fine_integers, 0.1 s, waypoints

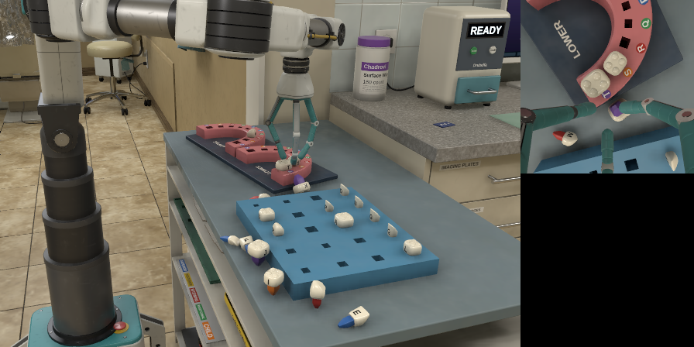R 519 -197 88, 0 0 -100, 70 -71 0, 33, tips 0 -23 199, 21 12 199, -20 12 199. Base. Camera 66 -1328 527, 29 88 -37, 95 -31 2
51885,-19707,8816,29069,11870,36,3338,0,-2250,19931,2089,1180,19897,-1955,1168,19939,0,0,0

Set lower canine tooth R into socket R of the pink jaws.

49033,-25872,8777,30982,5151,21,2290,0,-1972,19881,1737,973,19850,-1598,920,19841,-7,-82,1
